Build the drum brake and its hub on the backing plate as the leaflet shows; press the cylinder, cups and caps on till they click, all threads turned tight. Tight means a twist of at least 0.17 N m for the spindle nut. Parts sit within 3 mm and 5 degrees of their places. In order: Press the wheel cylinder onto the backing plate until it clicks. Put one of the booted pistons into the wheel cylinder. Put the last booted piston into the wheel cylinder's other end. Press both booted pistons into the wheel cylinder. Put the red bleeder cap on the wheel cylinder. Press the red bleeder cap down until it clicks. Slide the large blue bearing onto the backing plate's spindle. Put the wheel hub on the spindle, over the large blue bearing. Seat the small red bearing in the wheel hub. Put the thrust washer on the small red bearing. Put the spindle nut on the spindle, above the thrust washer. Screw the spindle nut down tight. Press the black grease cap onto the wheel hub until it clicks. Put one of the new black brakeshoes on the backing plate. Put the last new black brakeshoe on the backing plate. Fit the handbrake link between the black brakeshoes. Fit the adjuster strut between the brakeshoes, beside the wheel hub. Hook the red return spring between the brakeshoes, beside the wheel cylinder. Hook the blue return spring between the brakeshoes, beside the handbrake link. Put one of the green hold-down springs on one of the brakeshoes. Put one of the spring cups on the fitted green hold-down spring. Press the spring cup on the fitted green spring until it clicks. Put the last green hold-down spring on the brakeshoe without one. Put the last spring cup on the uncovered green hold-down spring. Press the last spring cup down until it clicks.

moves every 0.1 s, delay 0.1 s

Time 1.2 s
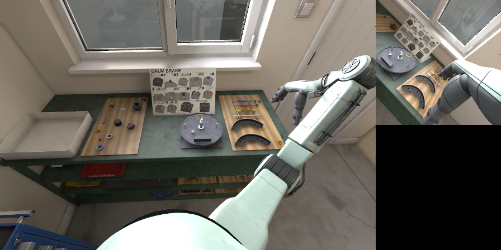C547 R596609373500600500476500597115t519487648i527625649m505626650r484626645e561610303 E486548

hold
Rm500498500
Ri497500500m500477498r500488501
Ri495500500m501448482r500451492
Ri493500499m502437455r502430465
Rm502455450r503442438
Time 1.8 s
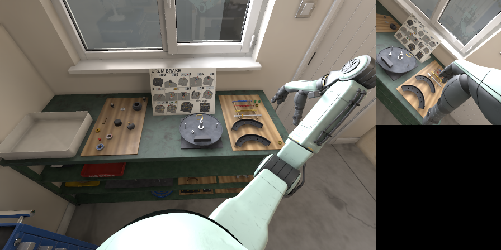C547 R596609373500600500476500597105t519487648i524625649m505597645r484605646e561610303 E486548

Rm502481466r503474446
Rm501496487
Rm500499492r500500492
Ri500501500m500500494
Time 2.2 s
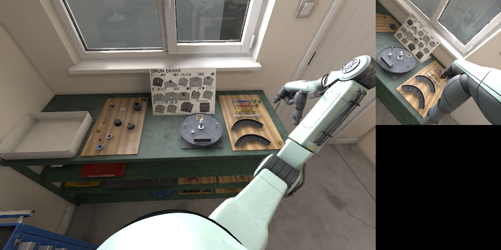C547 R596609373500600500476500597080t520487647i520621650m508553595r486548582e561610303 E486548

R493502502502503500500t500503501i500497500
R483506505506509500500t500507501i500493500
R471511508509513501500t500510501i500491500
R461515510510516501500t500511500i500491500
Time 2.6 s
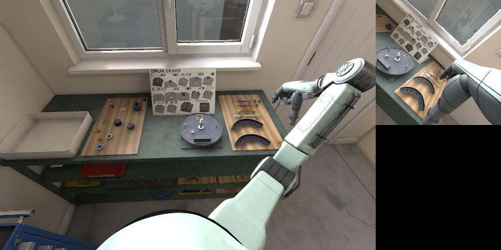C547 R593610374500600504482496598075t520490648i520617650m508553590r486548580e558615302 E486548

R453518511509516501500t500510500i500490500
R446520512507515501500t500510500i500490500
R443520513503512502500t500510500i500490500
R442520512498508503500t500511500i500490500
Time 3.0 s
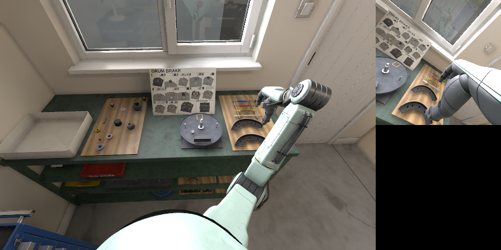C547 R573617380501598518506482598055t520504649i520604650m508553590r486548580e541633299 E486548

R443520512495505505500t500511500i500495500
R443521512494503505500t500509500i500495500
R443521511494503505500t500510499i501487499m500500499r500500498
R443520511495504505500t500498500i500499500m500499500r500500499
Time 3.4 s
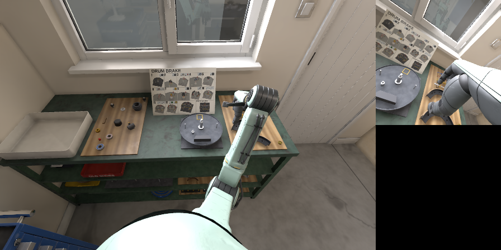C547 R548627385497599512516488598037t520517649i520595650m508553590r486548580e524641300 E486548

R443520512496505505500t500499500i500502500
R443520512497506505500t500499500i499505500m500500501r500500501
R443521511498507505500
R443521511499507504500
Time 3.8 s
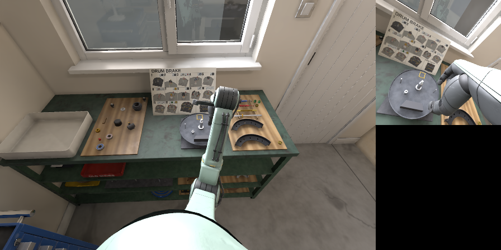C547 R522636390490599506525496597034t520519649i520592650m508552590r487548579e510645301 E486548

R443521512500508503500
R443520512501509503500
R443520512501509503500
R443520512502510503500
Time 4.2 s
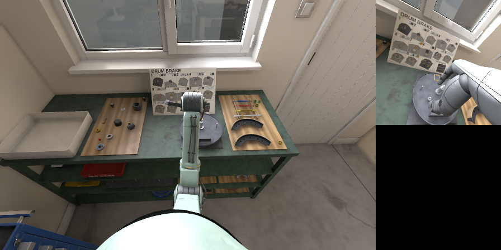C547 R497645395486599507537498593033t520520648i520593650m508552590r486548580e495648298 E486548

R443520512502510502500
R442521511502510502500
R443520512502510502500
R443521512502510502500
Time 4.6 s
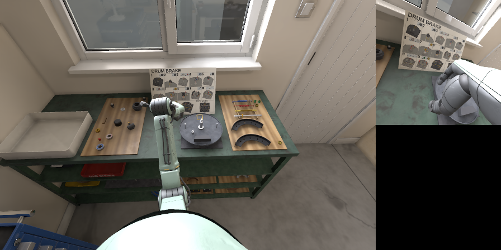C547 R471654401484598512551498586033t520520648i520593650m508552590r486548580e482649297 E486548

R443520512502510503500
R443520511502510503500
R443520512503510502500
R444520511503510502500
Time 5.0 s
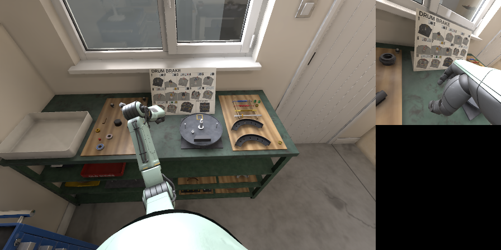C547 R446663406483597516564498577033t520520648i520593650m508552590r486548580e470645299 E486548

R447518511502509502500
R452516510502508502500
R459514509502507502500
R468511506502506501500
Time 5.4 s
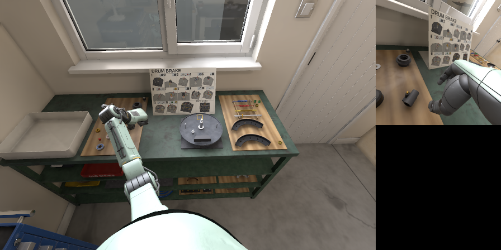C547 R422672411484596522574497567033t520520648i520593650m508552590r486548580e456636303 E486548

R478507505501504501500
R489504503
hold
hold
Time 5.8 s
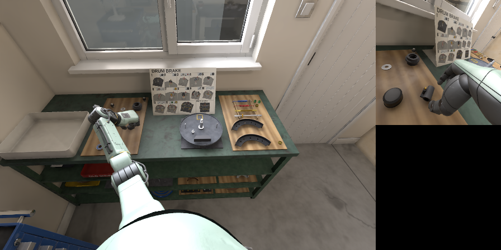C547 R412675414484596524578497562033t520520648i520593650m508552590r486548580e449628307 E486548

hold
R498505504
R496511508
R496513508
